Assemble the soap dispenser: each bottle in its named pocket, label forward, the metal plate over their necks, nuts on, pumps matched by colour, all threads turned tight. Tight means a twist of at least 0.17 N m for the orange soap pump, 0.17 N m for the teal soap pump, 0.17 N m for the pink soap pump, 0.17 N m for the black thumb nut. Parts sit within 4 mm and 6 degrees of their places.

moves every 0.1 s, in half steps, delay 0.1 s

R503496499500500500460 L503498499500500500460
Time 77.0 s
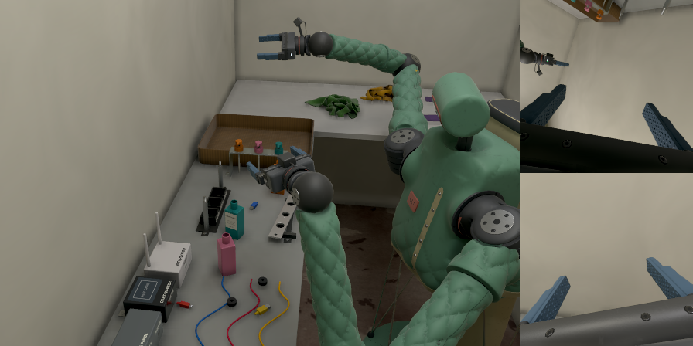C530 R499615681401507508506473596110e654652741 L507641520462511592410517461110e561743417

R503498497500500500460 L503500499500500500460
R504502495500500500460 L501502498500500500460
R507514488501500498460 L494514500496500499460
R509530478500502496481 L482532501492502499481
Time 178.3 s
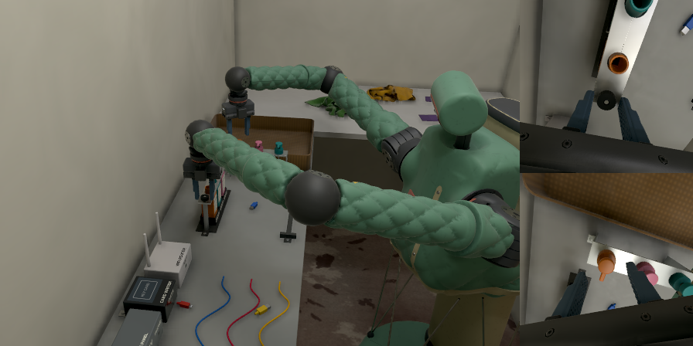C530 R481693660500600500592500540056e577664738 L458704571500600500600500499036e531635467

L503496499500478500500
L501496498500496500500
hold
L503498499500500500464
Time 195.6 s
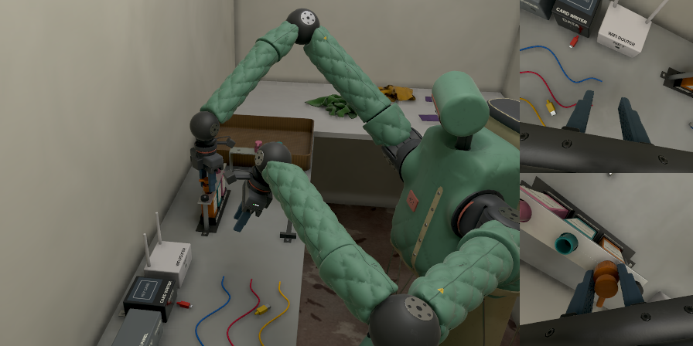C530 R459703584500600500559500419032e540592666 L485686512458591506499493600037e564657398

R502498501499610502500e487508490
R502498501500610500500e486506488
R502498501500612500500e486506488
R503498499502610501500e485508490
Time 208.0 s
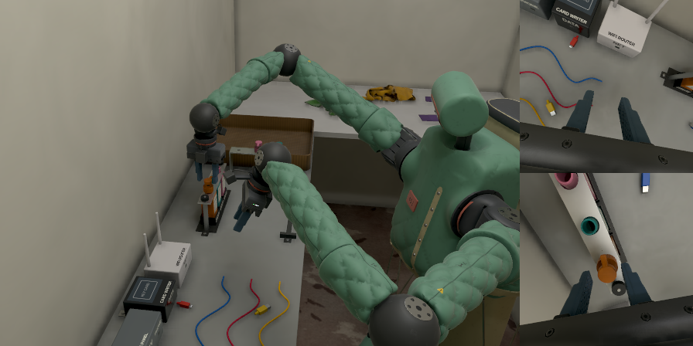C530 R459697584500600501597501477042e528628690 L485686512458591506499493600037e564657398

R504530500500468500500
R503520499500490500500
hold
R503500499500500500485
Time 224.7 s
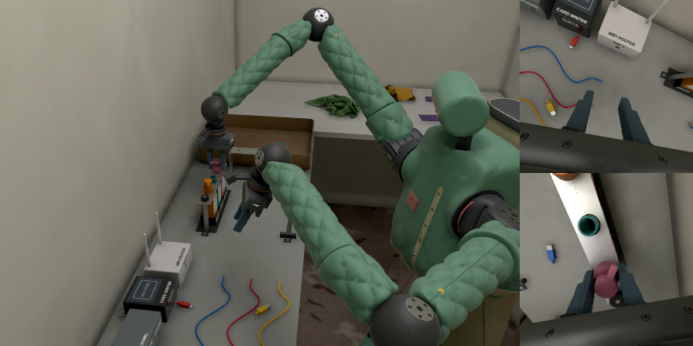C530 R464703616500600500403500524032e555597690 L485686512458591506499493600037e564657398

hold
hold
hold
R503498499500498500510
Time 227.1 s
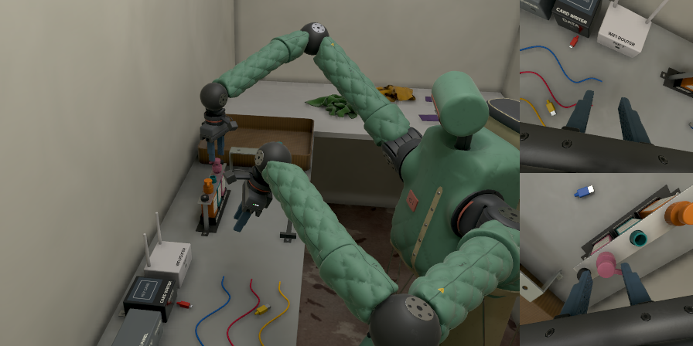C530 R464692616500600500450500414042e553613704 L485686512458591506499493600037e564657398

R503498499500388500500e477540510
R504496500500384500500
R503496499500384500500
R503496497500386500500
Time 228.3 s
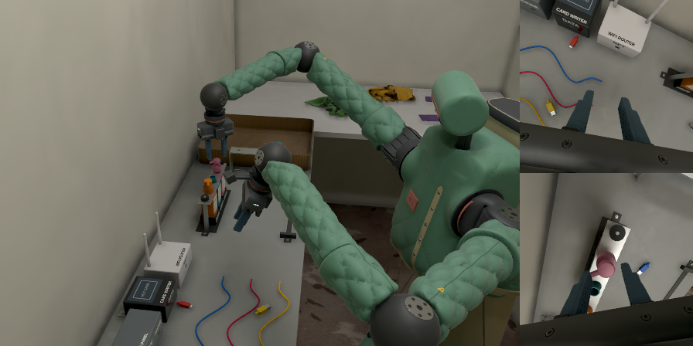C530 R464692616500600500585500552042e548632712 L485686512458591506499493600037e564657398

R503496499500384500500
R503498499502384501500
R503498499502384501500e484520498
R503512497500386500500
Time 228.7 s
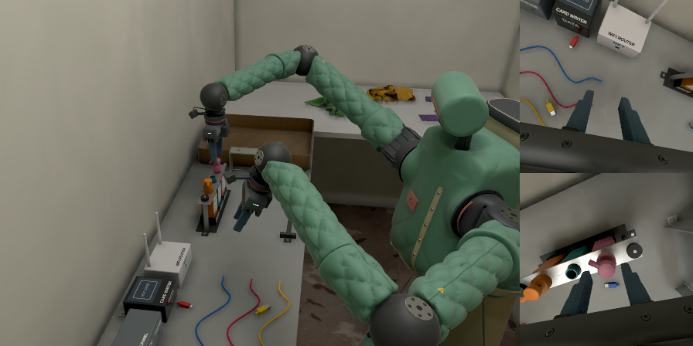C530 R464692616500600501517499599042e547636713 L485686512458591506499493600037e564657398

R503526499498388499500
R503536499500408500500
R503540499500432500500
R503532499500462500500
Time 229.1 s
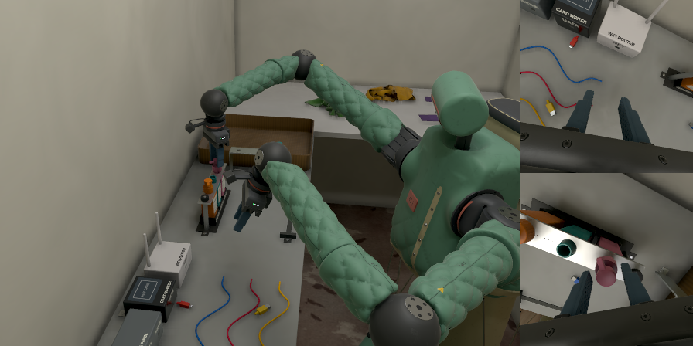C530 R464699616500600500446500584042e545640714 L485686512458591506499493600037e564657398

R503518499
R503508499
R503500499500500500485
Re488508493
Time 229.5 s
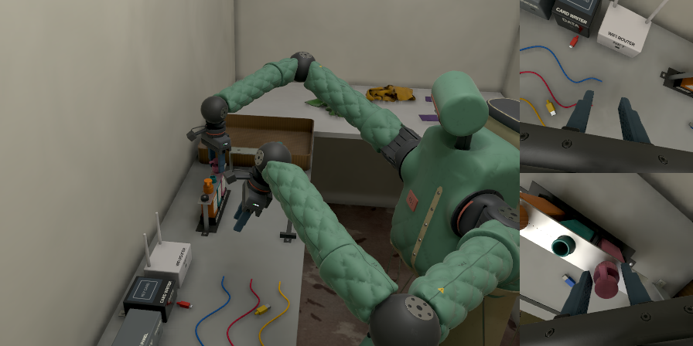C530 R464703616500600500437500578042e545642714 L485686512458591506499493600037e564657398

hold
R503498499
hold
hold
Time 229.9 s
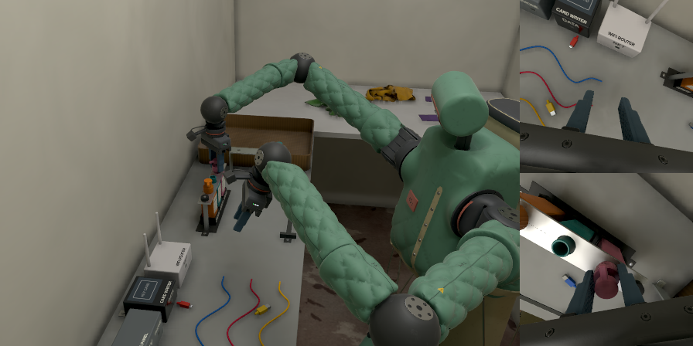C530 R464703616500600500437500578032e544644714 L485686512458591506499493600037e564657398

R503496499500504500500
R503496499500526500494
R503496499500552500500
R503496497500578500500
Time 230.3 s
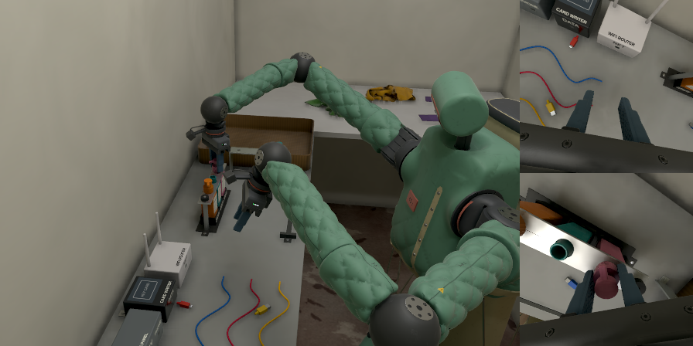C530 R464703616500600500448500585032e545643714 L485686512458591506499493600037e564657398

R503496497500596500500e491490490
R503496499500606500500
R503496499500612500500
R503496499500610500500e494488489
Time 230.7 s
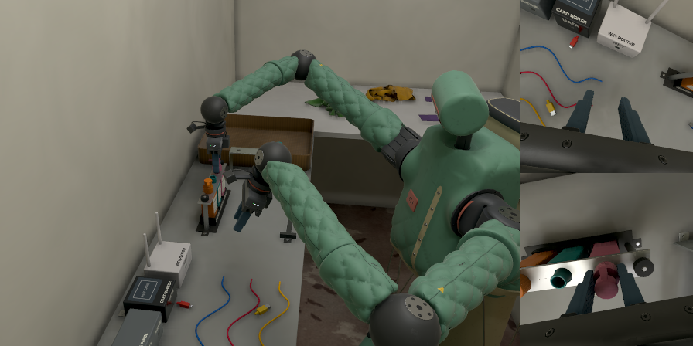C530 R464703616500600500507500600032e545641714 L485686512458591506499493600037e564657398

R503496499500608500500
R503496499500610500500
R503496499500608500500e491484486
R505496498502608501500
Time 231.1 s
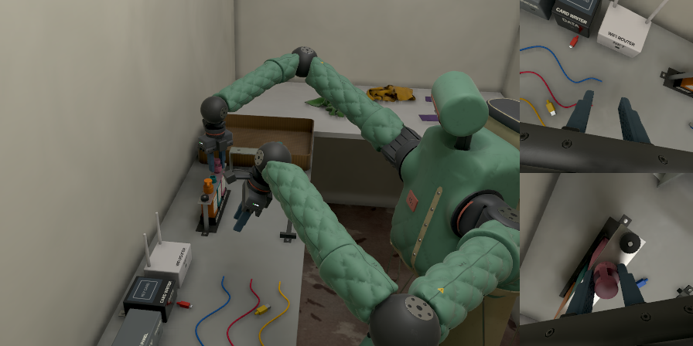C530 R464703616500600500583500555032e546637713 L485686512458591506499493600037e564657398

R503498499500612500500
R503496499500612500500e493482486
R503496499500614500500
R503498499500614500500
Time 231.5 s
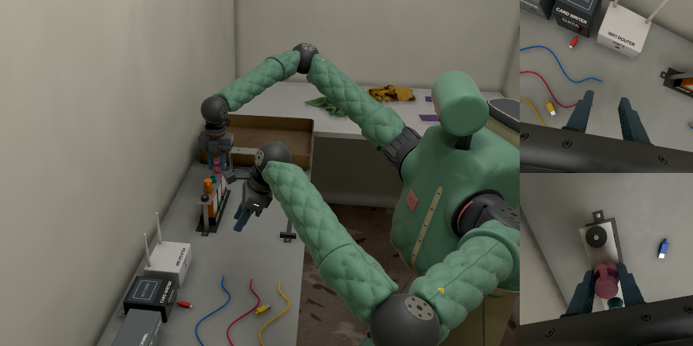C530 R464703616500600500597500477032e547633712 L485686512458591506499493600037e564657398

R503496499500618500500e492480482
R504496500500616500500
R504496500500612500500
R503496499500616500500e493472480
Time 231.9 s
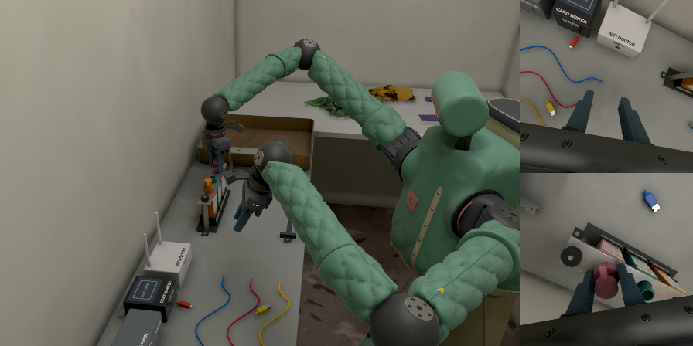C530 R464703616500600500547500412032e548629710 L485686512458591506499493600037e564657398

R503496497500616500500
R503496497500614500500
R503496499500612500500e494472476
R503496499500614500500
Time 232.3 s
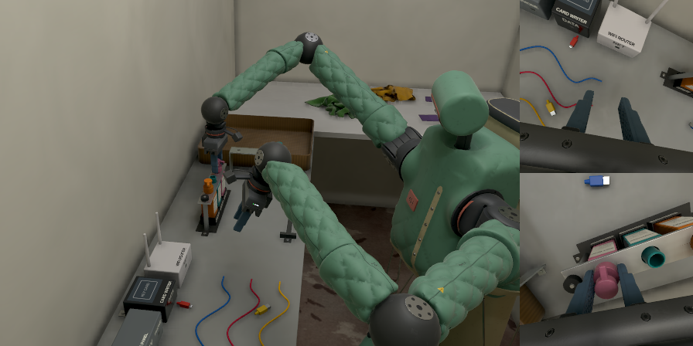C530 R464704616500600500474500403032e549622707 L485686512458591506499493600037e564657398

R503496499500616500500
R504496500500614500500
R505496498500616500500e495464470
R503496499500616500500
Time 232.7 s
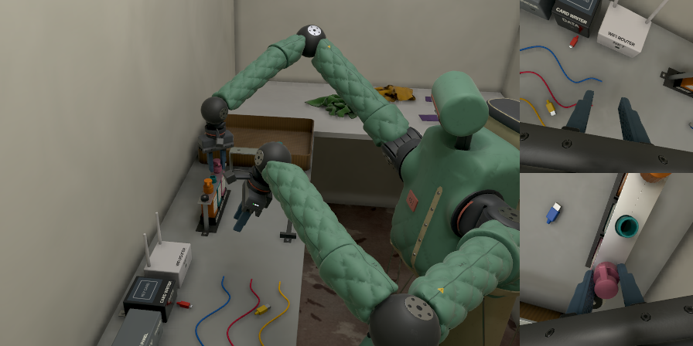C530 R464704616500600500406500465032e551614703 L485686512458591506499493600037e564657398

R503496499500606500500
R503496499500584500500
R503496499500554500500
R503496499500526500500
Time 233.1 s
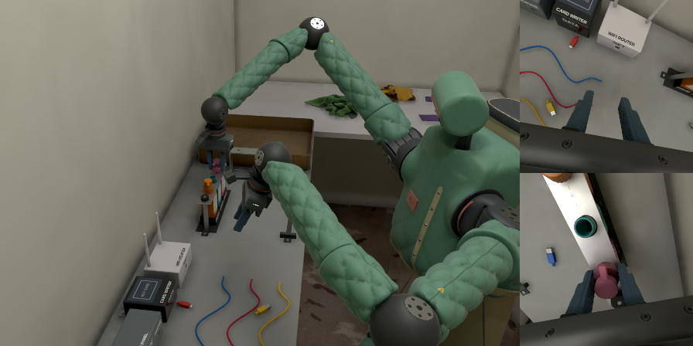C530 R464704616500600500406500534032e552606698 L485686512458591506499493600037e564657398

hold
hold
R504496500500500500510
hold
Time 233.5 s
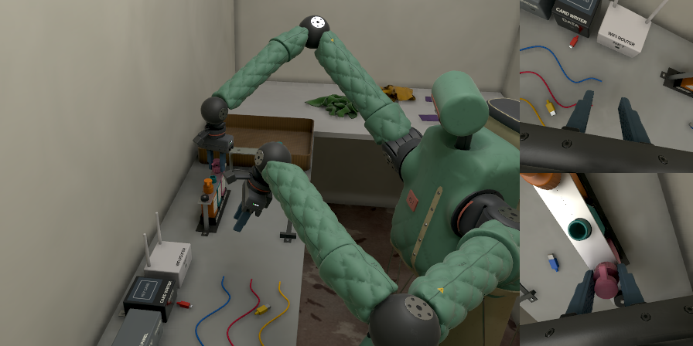C530 R464704616500600500408500539032e553605697 L485686512458591506499493600037e564657398

hold
hold
R503496499
R501486498
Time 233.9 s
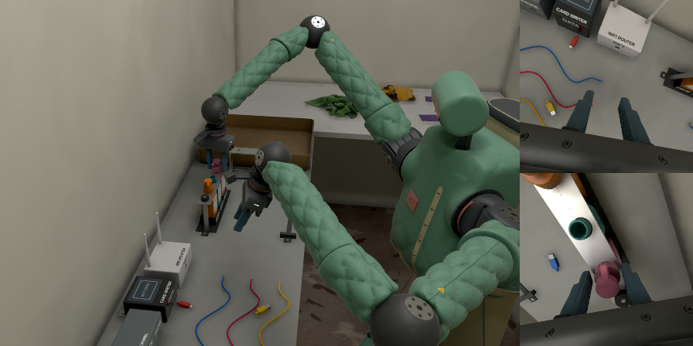C530 R464704616500600500408500540042e553605697 L485686512458591506499493600037e564657398

R503474499
R503462499
R503454499500496500500
R503454499500478500500
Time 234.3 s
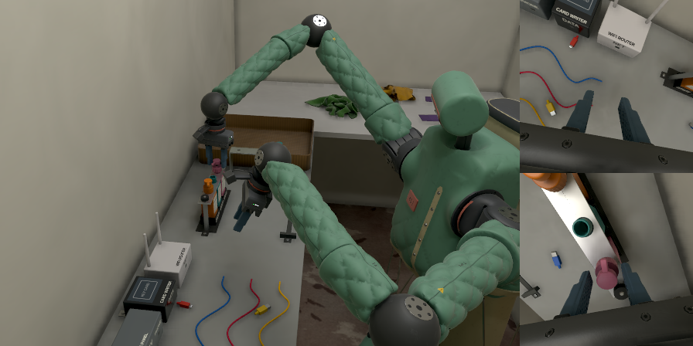C530 R464698616500600500408500539042e554603697 L485686512458591506499493600037e564657398

R503464497500454500500
R503482499500422500500
R503492499500398500500
R502496501500384500500e472554521
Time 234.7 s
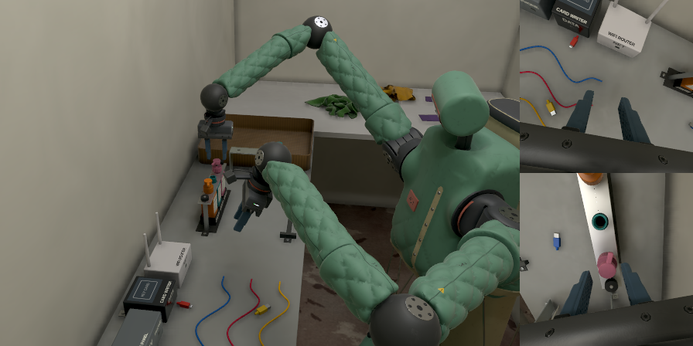C530 R464693616500600500400500497042e555606700 L485686512458591506499493600037e564657398

R503496499500384500500
R503498499500384500500
R503496497500384500500
R503496497500384500500e475538507
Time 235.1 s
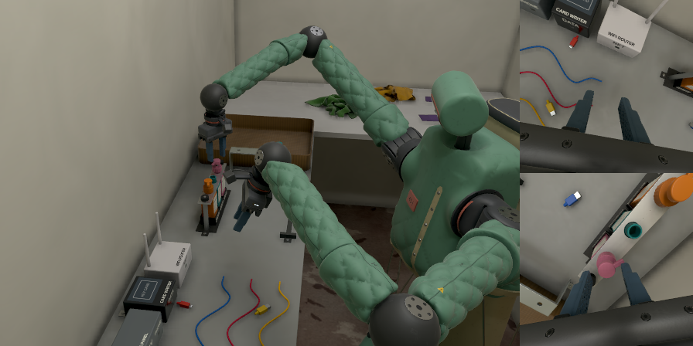C530 R464693616500600500438500422042e552616706 L485686512458591506499493600037e564657398

R503498499500388500500
R503498499500390500500
R503496499500390500500e480528501
R503496499502386501500
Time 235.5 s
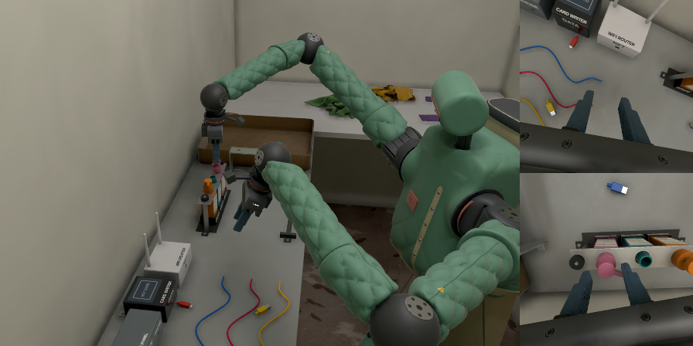C530 R464693616500600500516500401042e550623709 L485686512458591506499493600037e564657398

R503496499502388501500
R503496497500388500500e481526499
R503498499500388500500
R503498499500388500500
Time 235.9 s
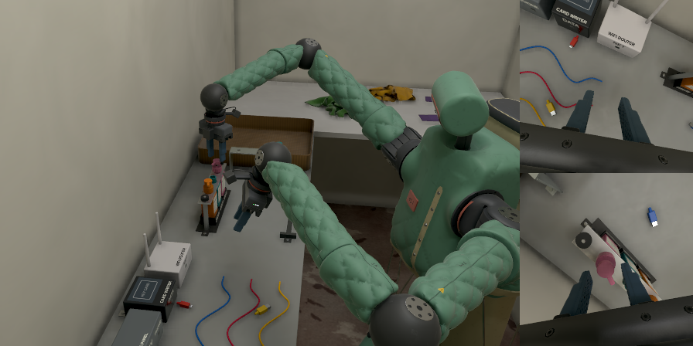C530 R464693616500600500584500445042e549629711 L485686512458591506499493600037e564657398

R503496499500388500500e482520497
R503496499500388500500
R503496499500390500500e483518495
R503496497502390501500
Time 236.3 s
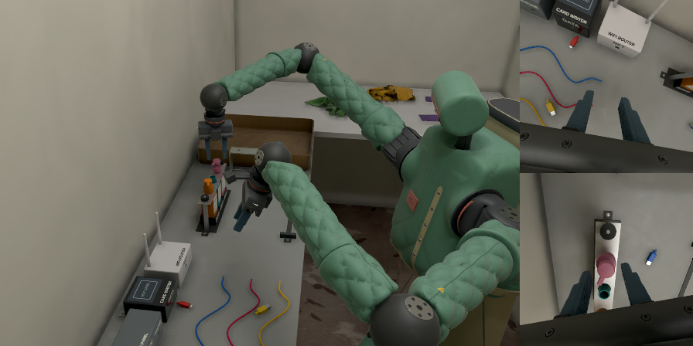C530 R464693616500600500597500525042e547633712 L485686512458591506499493600037e564657398

R503498499502390501500e483520495
R503496499500388500500
R503498499500386500500
R503494499500390500500e485514494
